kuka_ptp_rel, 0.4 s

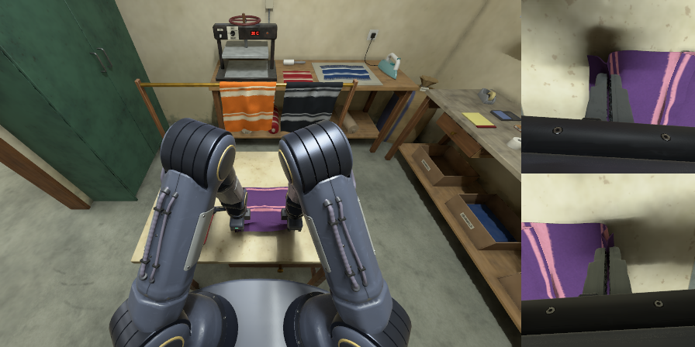R joints -44 56 -40 119 42 19 -113, 394 -118 873, 7 0 -100, -100 1 -7, 3. L joints -41 56 -30 116 13 16 -81, 398 82 869, 8 0 -100, 100 0 8, 2. Torso joints 590. Base. Head 0 50. Camera 50 0 1599, 64 0 -77, 0 -100 0

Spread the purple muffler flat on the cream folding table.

R: PTP_REL {A1 -7.13, A2 -3.16, A3 -9.94, A4 -5.02, A5 -3.62, A6 8.57, A7 3.45}
R: GRIP(5.8)
L: PTP_REL {A1 -4.34, A2 -4.67, A3 -6.18, A4 -5.46, A5 -0.15, A6 7.99, A7 -1.25}
L: GRIP(4.7)
